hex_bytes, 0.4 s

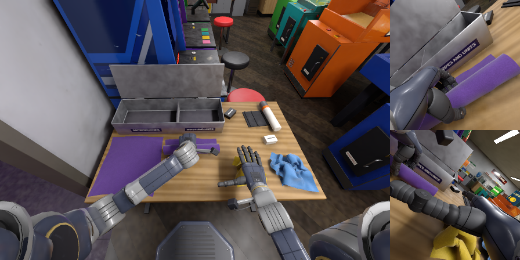R 195 604 247, -1 91 41, -1 -41 91, 96, tips 123 7 36, 26 141 100, 4 150 106, -18 145 97, -39 123 85. L -15 630 379, 0 99 14, 1 14 -99, 44, tips 15 -15 125, 21 -75 126, 4 -74 126, -12 -74 122, -27 -74 109. Base. Head 0 52. Camera 659, 0 79 61, 100 0 0

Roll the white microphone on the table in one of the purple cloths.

800800800800800800000800800800800800800800800800800800800800800800800800800800800800B348028198038008517FD8008238017FF84F7FD80184D800800800800800800
